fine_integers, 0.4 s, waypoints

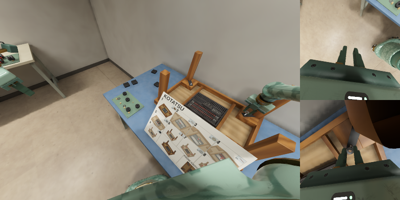R 337 -742 86, 4 -13 -99, -98 -21 -1, 21. L 555 382 358, 21 5 -98, -67 -72 -18, 21. Base. Head -15 50. Camera 151 -20 642, 62 -17 -77, -26 -97 0
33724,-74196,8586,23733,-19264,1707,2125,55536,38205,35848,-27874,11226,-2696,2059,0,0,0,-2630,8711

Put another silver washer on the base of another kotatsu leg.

33506,-74858,7331,23730,-19251,1717,19,55539,38204,35848,-27878,11227,-2692,2059,-3,-8,-1,-2630,8711
